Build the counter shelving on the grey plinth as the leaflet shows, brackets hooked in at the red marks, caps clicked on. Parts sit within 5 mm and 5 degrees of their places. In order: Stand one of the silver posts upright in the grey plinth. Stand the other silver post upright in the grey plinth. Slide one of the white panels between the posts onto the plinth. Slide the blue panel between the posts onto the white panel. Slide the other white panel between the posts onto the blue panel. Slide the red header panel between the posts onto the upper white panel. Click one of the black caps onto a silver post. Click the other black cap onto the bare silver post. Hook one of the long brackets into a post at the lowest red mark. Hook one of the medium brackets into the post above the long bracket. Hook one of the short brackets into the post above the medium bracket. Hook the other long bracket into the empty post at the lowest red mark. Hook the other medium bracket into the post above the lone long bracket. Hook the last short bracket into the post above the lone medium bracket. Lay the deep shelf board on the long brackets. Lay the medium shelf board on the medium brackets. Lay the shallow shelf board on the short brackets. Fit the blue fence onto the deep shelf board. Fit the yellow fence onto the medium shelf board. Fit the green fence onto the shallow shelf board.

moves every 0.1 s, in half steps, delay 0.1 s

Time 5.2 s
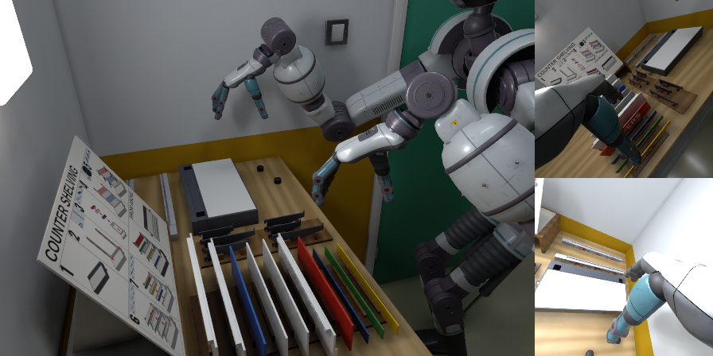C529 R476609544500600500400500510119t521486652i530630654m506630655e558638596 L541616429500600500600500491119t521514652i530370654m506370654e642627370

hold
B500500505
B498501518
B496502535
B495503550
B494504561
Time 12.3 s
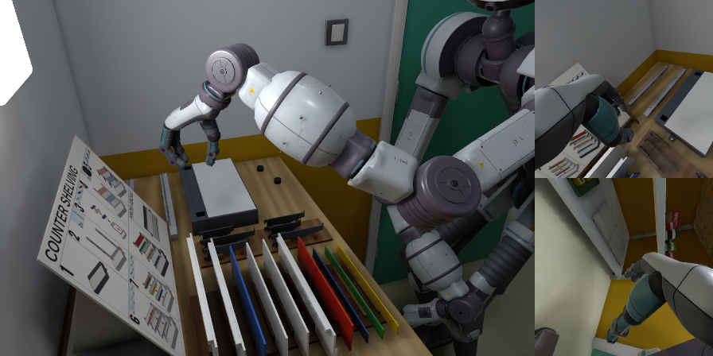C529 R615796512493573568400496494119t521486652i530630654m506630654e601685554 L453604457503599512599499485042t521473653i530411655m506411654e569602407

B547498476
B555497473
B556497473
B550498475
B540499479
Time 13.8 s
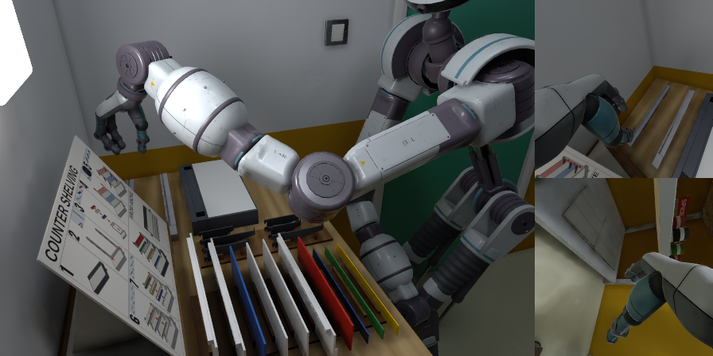C529 R579797514502573568400497506119t521486652i530630654m506630654e571685557 L411605478505599511596498473042t521473653i530411655m506411654e522602415

hold
L499498501497498494500
L500494503492496489500
L500486506488492481500
L501486507483490477500
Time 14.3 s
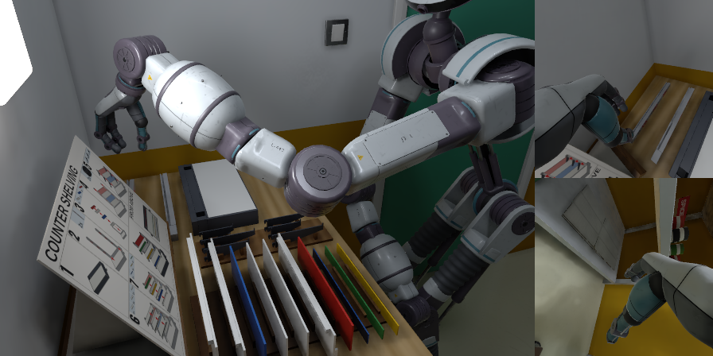C529 R579797514502573569400497506119t521486652i530630654m506630654e571685556 L411604478513599506597489477042t521473653i530411655m506411654e519597418

L501490516481490477500
L501502524476488478500
L499514534472488483500
L499526542469490485500
L501540552466490491500
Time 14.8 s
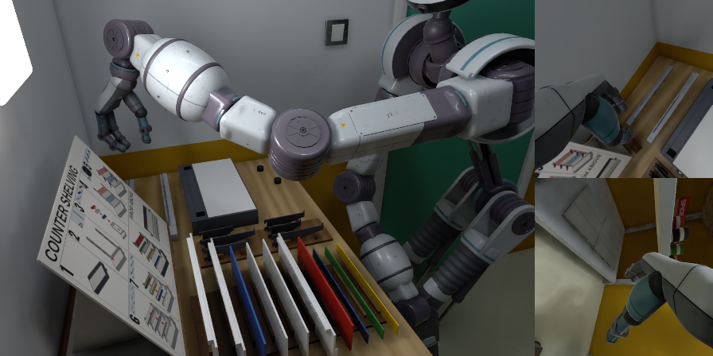C529 R579797514502573569400497506119t521486652i530630654m506630654e571685556 L412606484532594487594467492042t521473653i530411655m506411654e511585435

L500552561466490497500
L499566568467492501500
L499574571469492505500
L502578568473492509500
L505582565481490512500e499530551
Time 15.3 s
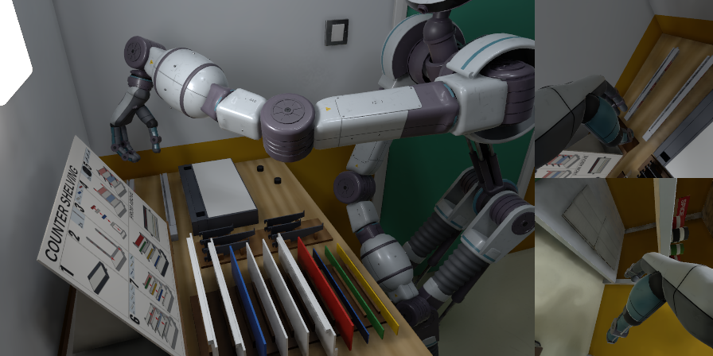C529 R579797514502573568400497506119t521486652i530630654m506630654e571685556 L412623501534587464594468511042t521473653i530411655m506411654e508587455

L508584557491488517500
L509584547498486521500
L512584538507486524500
L514576531514488528500
L514568523515488527500
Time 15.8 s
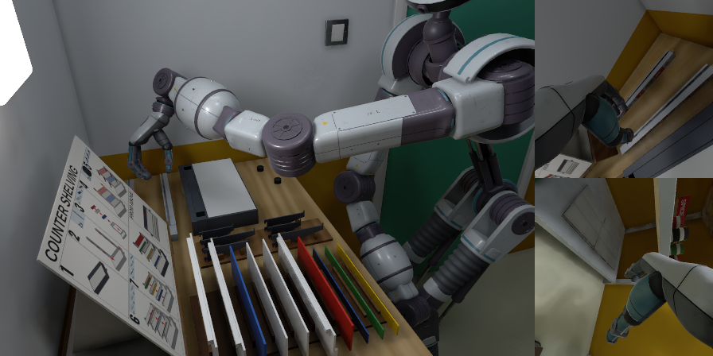C529 R579797514502573568400497506119t521486652i530630654m506630654e571685557 L414645514519593468597488523042t521473653i530411655m506411654e511603457

L512560519517488523500e517554469
L510548516514492517500
L507534510508494511500
L503516506
L501506501501500501500
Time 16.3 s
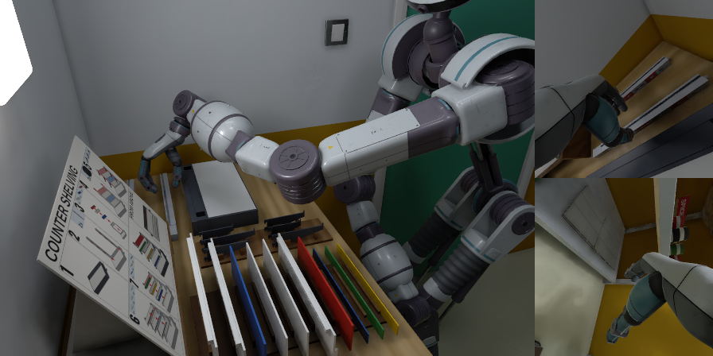C529 R579797514502573568400497506119t521486652i530630654m506630654e571685557 L416657518507597478596499529042t521473653i530411655m506411654e514613452

hold
L500500500
hold
hold
L501516501
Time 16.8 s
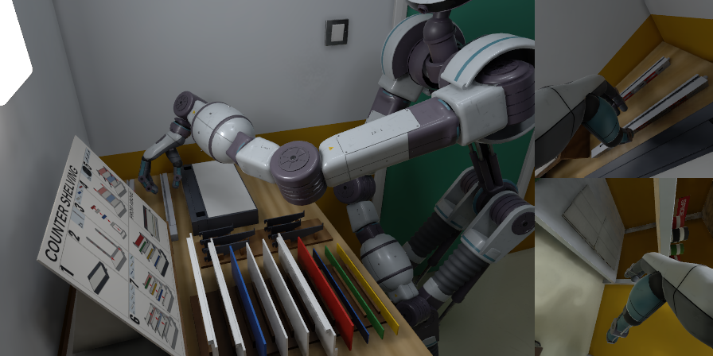C529 R579797514502573568400497506119t521486652i530630654m506630654e571685556 L416657518507597478596500529042t521473653i530411655m506411654e514613452

L501532501
L501544501
L500546500499502499500
L500542500
L500530500
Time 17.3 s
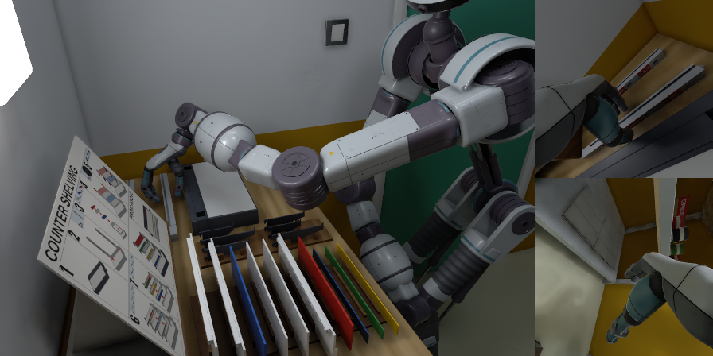C529 R579797514502573568400497506119t521486652i530630654m506630654e571685557 L416667518508597477596499528041t521472653i530411655m506411654e516618453

L501516501
Lt500502501
Lt500503501
hold
Lt500499500i500502500m500502500
L503502500t500495500i500505500m500505500
L503504500t500495500m500505500
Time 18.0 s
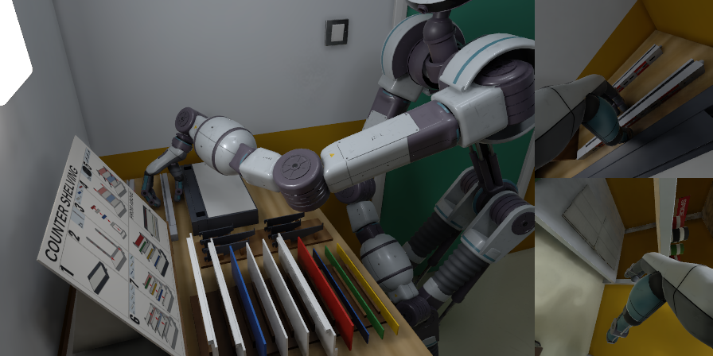C529 R579797514502573568400497506119t521486652i530630654m506630654e571685556 L416669518508597478596499528039t521471653i530412655m506412654e517619453

Lt500495500i500505500m500505500
L500502500t500496500i500505500m500505500
L499504499t500496500i500505500m500505500
Lt500496500i500505500m500505500
Lt500496500i500506500m500505500
